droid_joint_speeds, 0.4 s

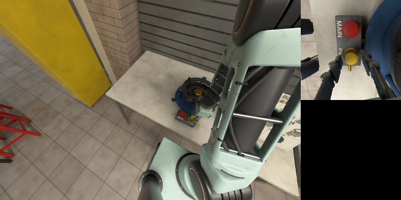R joints -39 28 -33 140 43 22 45, 335 49 74, 0 0 -100, 97 25 0, 48. Torso joints 389. Base. Camera -21 168 709, 45 25 -86, 49 -87 0

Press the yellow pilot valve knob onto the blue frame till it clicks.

[-0.19, -0.21, -0.22, 0.00, -0.41, 0.17, 0.38, 0.46, -0.001, 0.000, 0.000, 0.000]
